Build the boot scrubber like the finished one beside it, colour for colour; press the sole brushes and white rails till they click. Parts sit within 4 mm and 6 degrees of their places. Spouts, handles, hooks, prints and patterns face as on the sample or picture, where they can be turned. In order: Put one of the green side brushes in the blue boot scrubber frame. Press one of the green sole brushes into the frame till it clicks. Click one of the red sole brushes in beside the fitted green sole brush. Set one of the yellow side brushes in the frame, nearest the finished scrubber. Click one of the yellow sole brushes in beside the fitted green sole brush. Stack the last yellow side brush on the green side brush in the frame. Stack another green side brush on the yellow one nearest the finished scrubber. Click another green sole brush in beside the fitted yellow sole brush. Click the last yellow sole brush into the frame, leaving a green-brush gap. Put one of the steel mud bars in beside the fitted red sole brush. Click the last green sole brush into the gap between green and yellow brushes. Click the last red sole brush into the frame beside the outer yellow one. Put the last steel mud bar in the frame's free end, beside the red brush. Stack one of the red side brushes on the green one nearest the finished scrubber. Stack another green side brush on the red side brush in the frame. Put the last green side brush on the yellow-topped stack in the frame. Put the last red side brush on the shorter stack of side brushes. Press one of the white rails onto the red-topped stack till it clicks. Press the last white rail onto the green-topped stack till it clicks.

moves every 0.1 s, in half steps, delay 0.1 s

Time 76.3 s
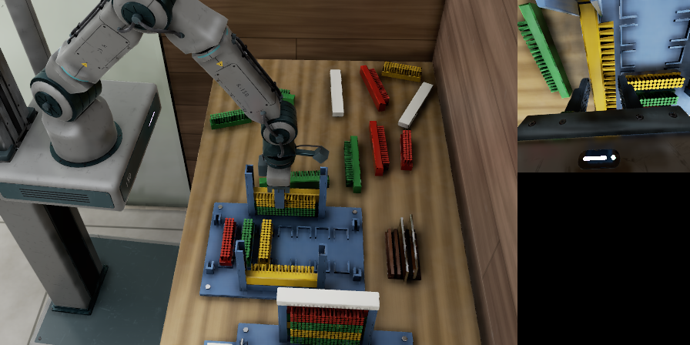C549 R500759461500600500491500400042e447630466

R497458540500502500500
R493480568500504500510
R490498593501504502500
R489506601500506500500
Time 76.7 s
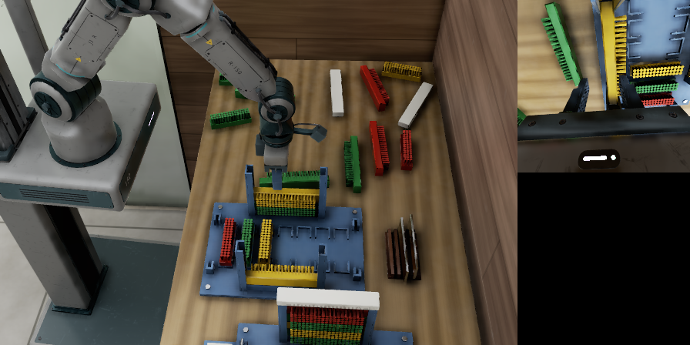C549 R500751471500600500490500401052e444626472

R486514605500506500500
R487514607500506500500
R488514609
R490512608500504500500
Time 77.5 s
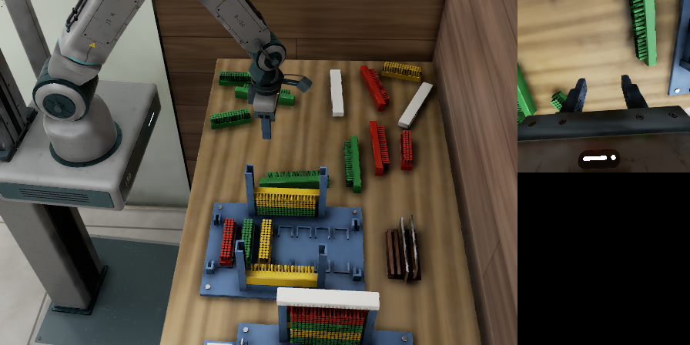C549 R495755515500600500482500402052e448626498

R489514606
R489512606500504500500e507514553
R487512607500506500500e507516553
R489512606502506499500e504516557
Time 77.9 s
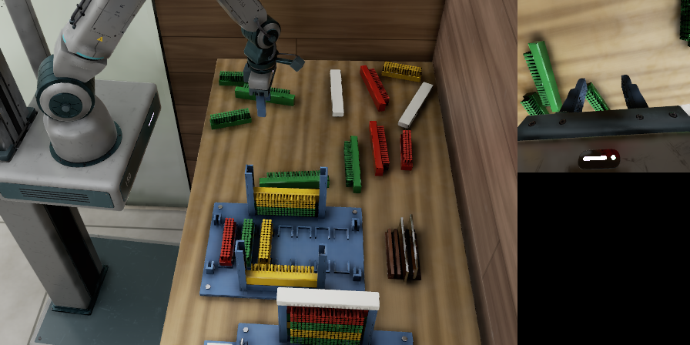C549 R493757537500600499478499402052e450630510

R488512604502506499500
R488514598
R489516584500504500500
R493518568
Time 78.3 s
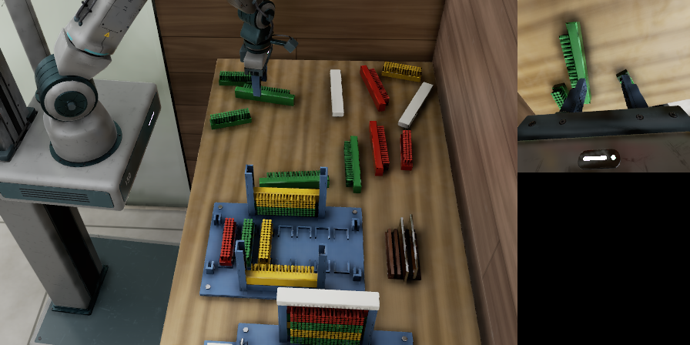C549 R491760558500600500475500403052e451634523

R495520547
R497520529500502500500
R499514513
hold
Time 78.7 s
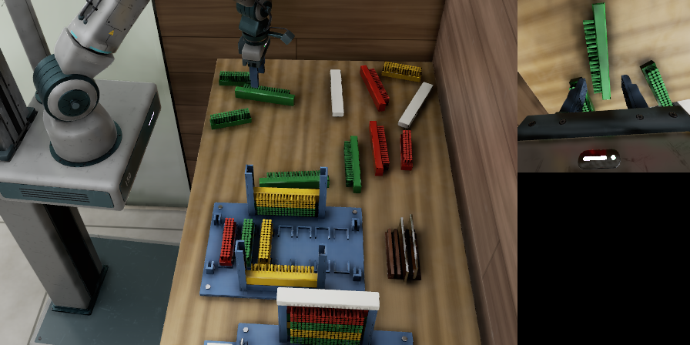C549 R490763567500600499473499404052e451638528

hold
hold
R503522501
R508542503
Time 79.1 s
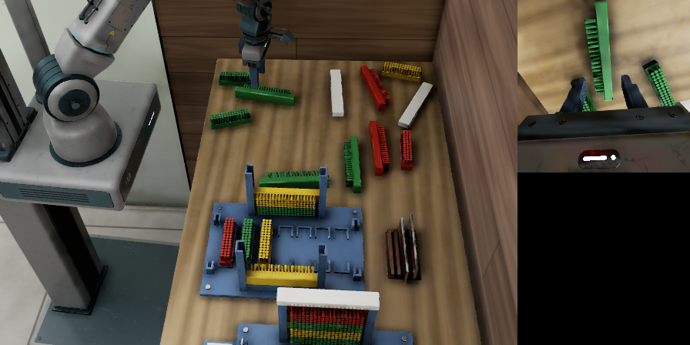C549 R490764567500600500473500404052e452638528

R510558503
R507560501
R502552499
R500540500
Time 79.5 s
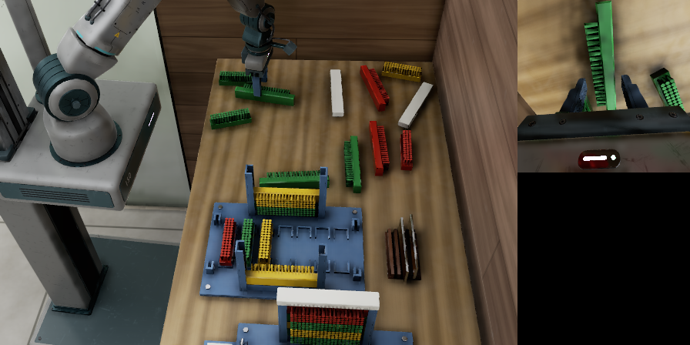C549 R491775568500600499473499404052e457646532

R500524500
hold
R500504500
R500502500502500499460
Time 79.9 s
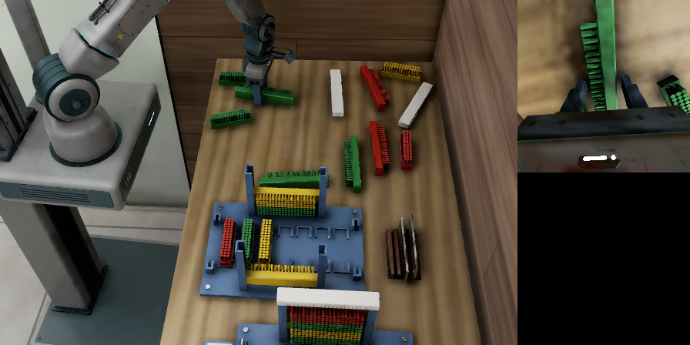C549 R491779568500600499473500404052e458648534

R500502500500500500460
R500502500500500500460
R500502500500500500490
R500502500500500500490
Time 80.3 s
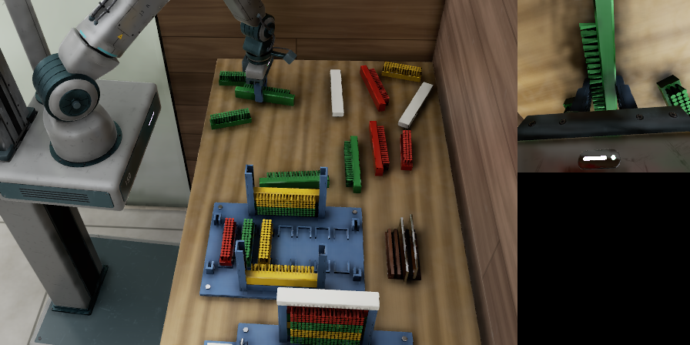C549 R491779568500600500473500404033e458648534

R500502500500500500490
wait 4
R499480498
R500458496
R501434480
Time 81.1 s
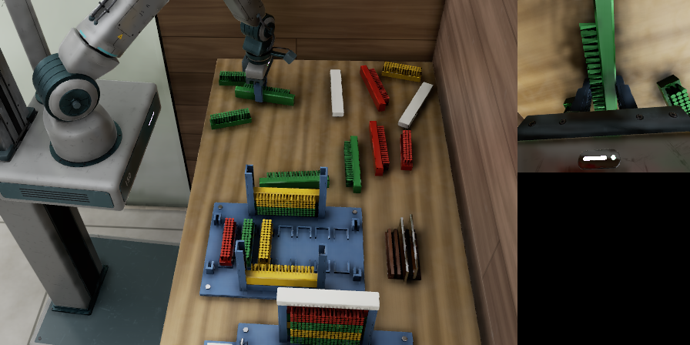C549 R492776568500600500473500404033e456645532

R501428459500498500500
R503436428500496500500
R503454402501496502500
R505464390501496502500
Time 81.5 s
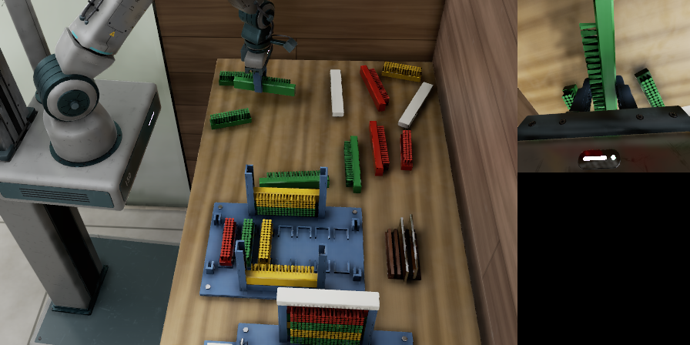C549 R492763557501600500475500403033e452634520

R506464387500496500500
R504464388500496500500
R504466388498496501500e473464423
R504466388498496501500
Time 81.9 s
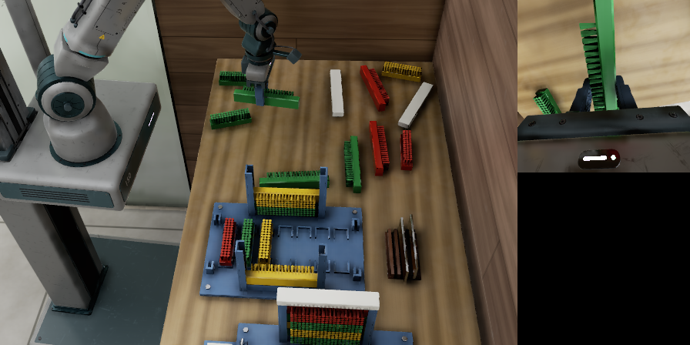C549 R492755534500600501478501403033e448626504

R504464388500496500500
R504464388500496500500
R504466388500496500500
R505466390500496500500
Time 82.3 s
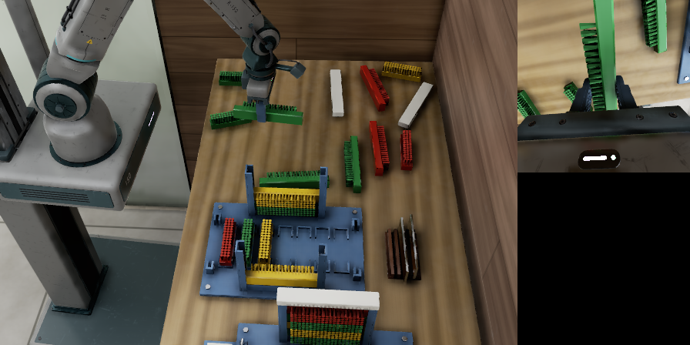C549 R493748511500600500480500402033e441621491

R505466390500496500500
R504466388498496501500
R506466387498496501500
R504466388500496500500
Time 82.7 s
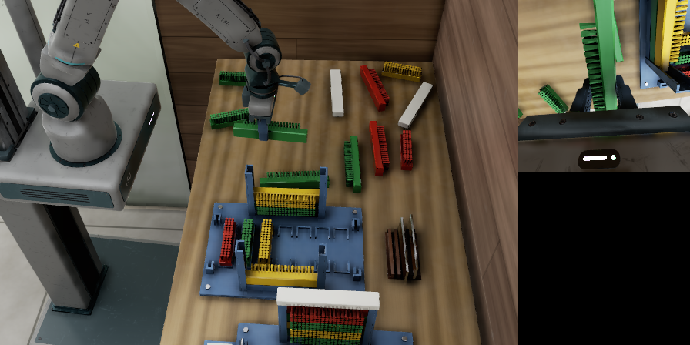C549 R494741491500600500483500401033e436618483

R504472386500496500500
R505484384500496500500
R506494383500496500500
R505500384500496500500
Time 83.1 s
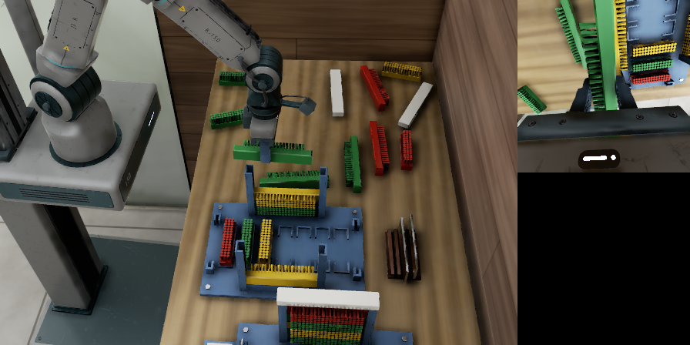C549 R495735465500600500487500401033e431618472

R505500384499496498500
R505500386497496499500
R503502391498496501500e500518448
R505502405500496500500
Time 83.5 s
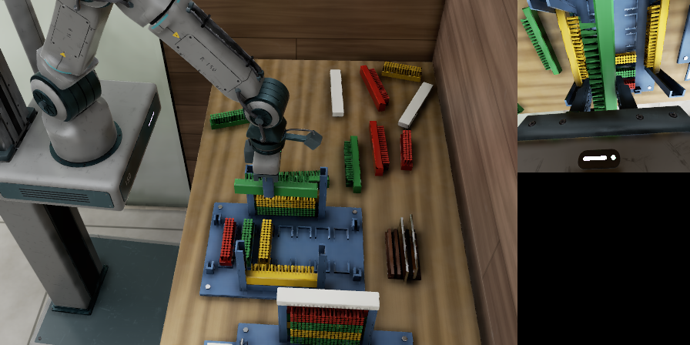C549 R495735444500600500489500401033e432620465

R503502421
R503502443
R501502461
R501502480
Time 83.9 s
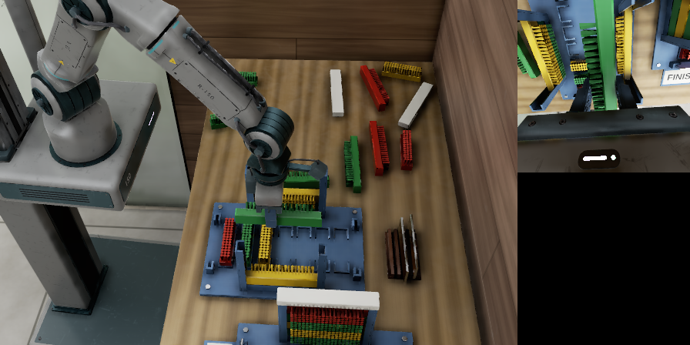C549 R496735427500600501491501400033e432624456

hold
R500500500500498500500
hold
hold
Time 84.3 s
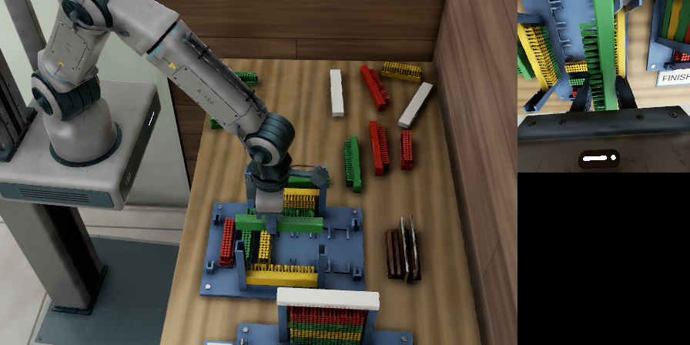C549 R496735424500600500491500400033e433625455

R501504480
R501508461
R503512454
R503512464
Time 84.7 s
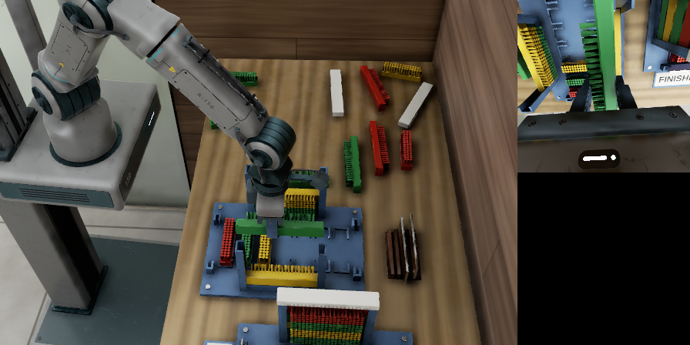C549 R496735420500600500492500400033e433626453

R503512481497500499500
R500514494
R500516500
R500516500
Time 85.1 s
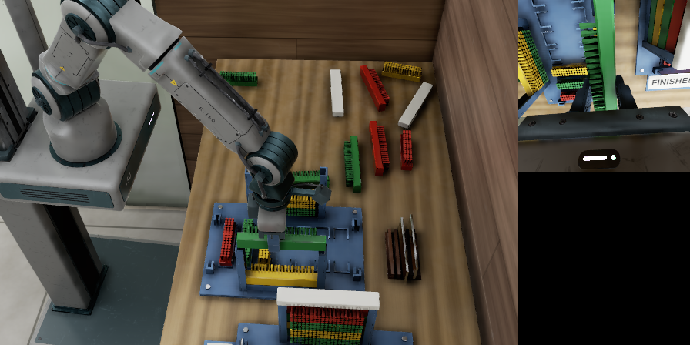C549 R496737415500600500492500400033e434628450

R500516500
R500516500
hold
hold
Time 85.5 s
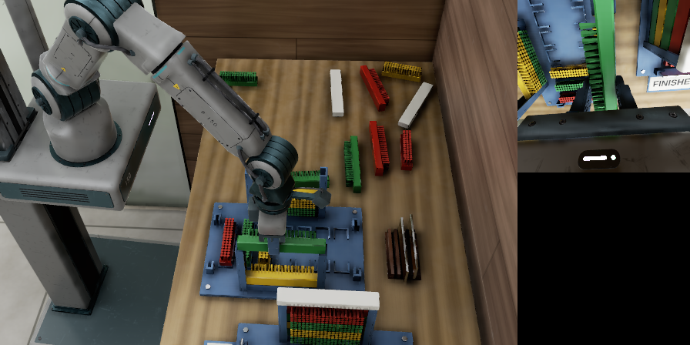C549 R496740415500600500492500400033e435630449

hold
R500518500
R500538500
R500560500
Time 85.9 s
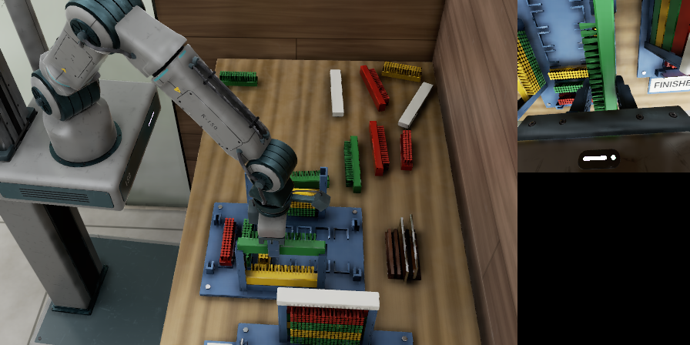C549 R496744416500600500492500400033e437631448

R500570500
R500572500
R500566500
R500552500
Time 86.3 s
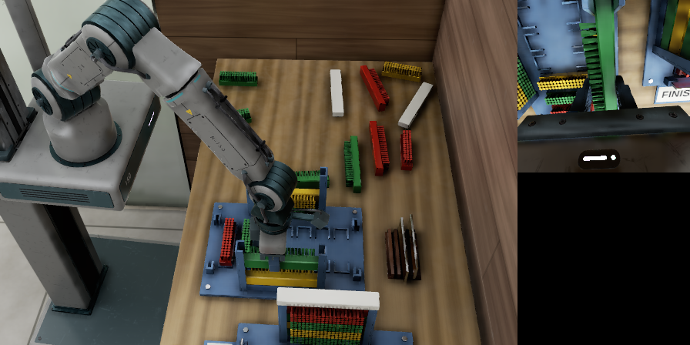C549 R496758415500600500492500400033e442638445

R500540500
R500524500
R500514500500500500510
R500506500500500500509
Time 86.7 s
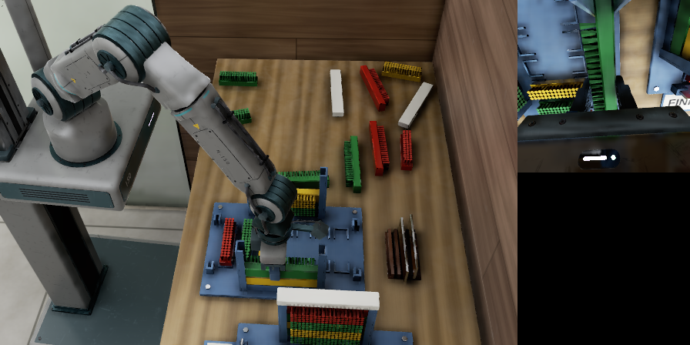C549 R496763415500600500492500400043e445641443

hold
hold
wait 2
R500482500
R500460500
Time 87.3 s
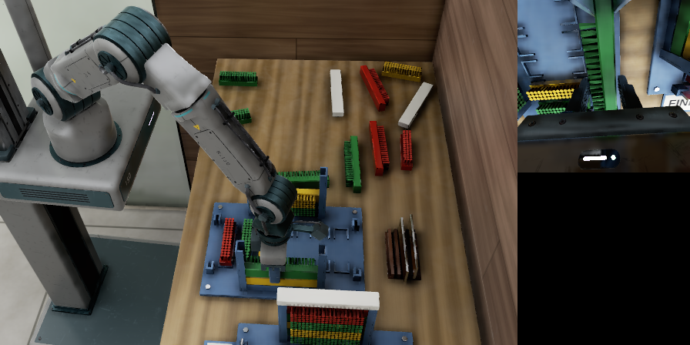C549 R496764415500600500492500400042e444640443

R500442504
R500442517
R505458543501498502500
R508478572502496504500
